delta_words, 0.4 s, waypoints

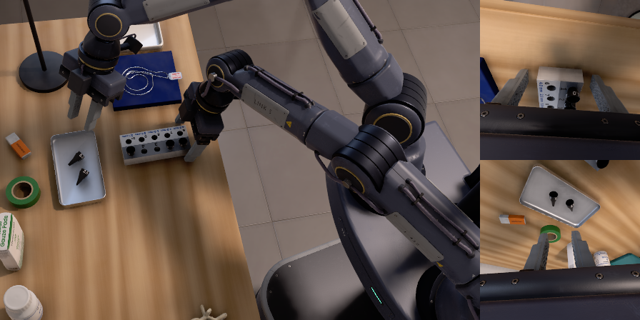R -191 958 623, -26 90 -34, 80 0 -60, 31. L 4 1078 668, -33 94 -9, 25 0 -97, 86. Camera 1941, 10 86 50, 99 -11 0

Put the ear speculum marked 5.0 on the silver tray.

L right 17 up 38 near 12
